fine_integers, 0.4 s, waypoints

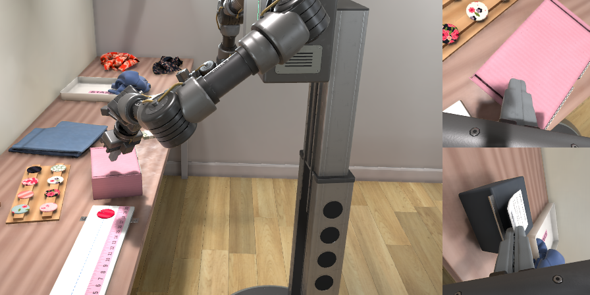R 359 -731 110, 86 -20 -46, 45 -10 89, 0. L 539 -41 130, 34 -46 -82, -81 -58 0, 0. Base. Camera 395 1449 809, -11 -91 -40, -99 12 2
35859,-73074,11000,16857,13508,8144,9,53877,-4056,12996,24568,-12635,7772,0,0,0,0

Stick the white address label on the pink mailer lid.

36082,-73078,16560,16845,13511,8146,11,53854,-4017,13011,24564,-12632,7777,22,9,0,-1
